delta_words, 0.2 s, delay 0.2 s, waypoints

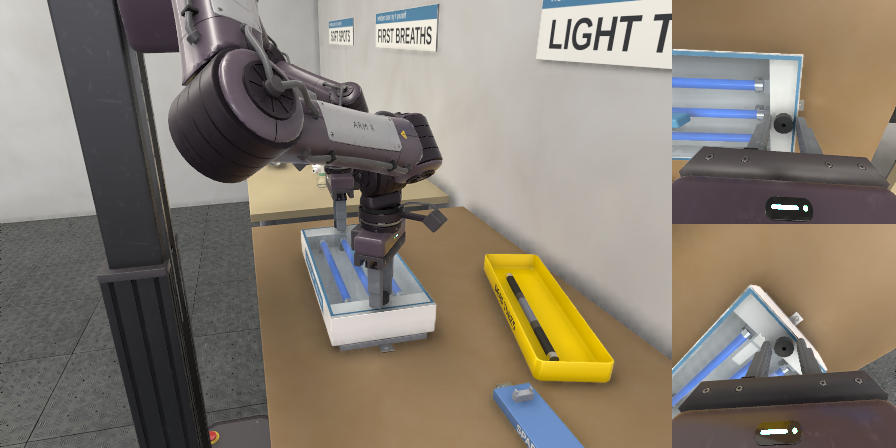R 62 397 670, 0 100 0, -42 0 -91, 36. L -2 397 994, 0 100 0, -15 0 99, 35. Base. Camera 483, -1 38 93, 100 3 0

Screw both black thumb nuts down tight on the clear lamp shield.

R right 0 ccw 17 L right 0 ccw 18 B500500500
